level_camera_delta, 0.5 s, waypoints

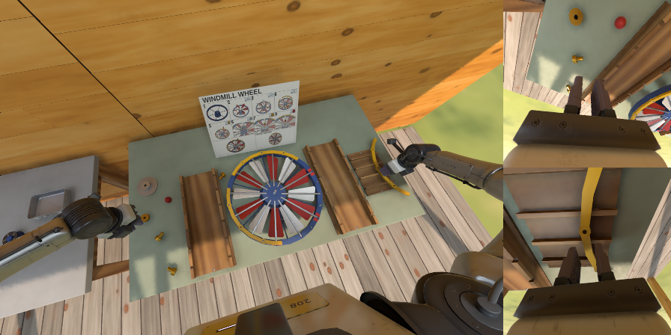R 619 745 277, 0 100 0, 92 0 40, 26. L -391 606 39, 1 100 0, 79 -1 62, 18. Base. Head -15 69. Camera 801, 0 93 36, 100 0 0

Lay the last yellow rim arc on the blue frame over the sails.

R501529498500500500500 L500500500
